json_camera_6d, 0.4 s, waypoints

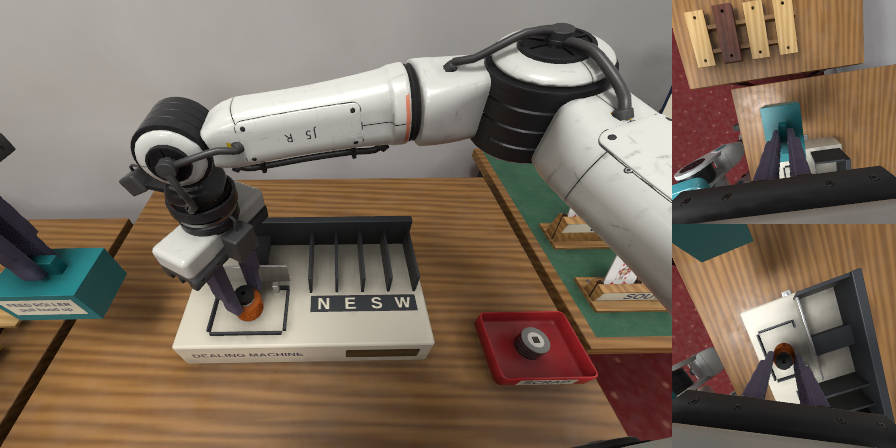R -139 105 457, 0 69 73, 45 -65 61, 37. L -365 48 369, 0 68 73, -2 -73 68, 13. Base. Head -11 47. Camera 529, 0 -68 -73
{"right": {"position": [-0.139, 0.105, 0.457], "rotation": [-0.892, -0.329, 0.310, 0.452, -0.647, 0.614], "gripper": 0.037}, "left": {"position": [-0.365, 0.048, 0.369], "rotation": [-1.000, 0.015, -0.009, -0.018, -0.732, 0.681], "gripper": 0.013}, "base": [0.000, 0.000, 0.000], "head": [-0.190, 0.819]}

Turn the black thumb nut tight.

{"right": {"position": [-0.139, 0.105, 0.457], "rotation": [-0.910, -0.303, 0.284, 0.415, -0.662, 0.625], "gripper": 0.017}, "left": {"position": [-0.365, 0.048, 0.368], "rotation": [-1.000, 0.015, -0.009, -0.017, -0.732, 0.681], "gripper": 0.000}, "base": [0.000, 0.000, 0.000], "head": [-0.192, 0.819]}
